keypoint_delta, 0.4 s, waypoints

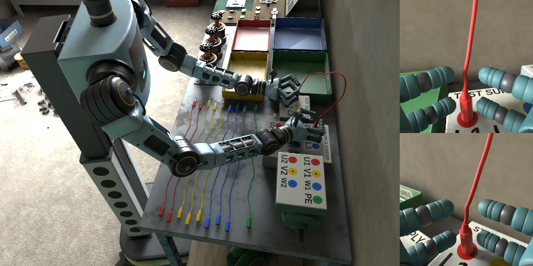R 346 793 728, 91 4 42, 41 5 -91, 21, tips 19 -19 109, 19 18 109, -19 18 109, -19 -18 109. L 314 793 877, 96 0 -29, -28 8 -95, 21, tips 19 18 109, 19 -18 109, -19 -18 109, -19 18 109. Base. Camera 894, -7 75 66, 100 9 0

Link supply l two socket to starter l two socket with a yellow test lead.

R408434485481599483475599490i500500500m500500500r500500500 L439461526480557481489544465t500501500i500500500m500500500r500500500 B500500500
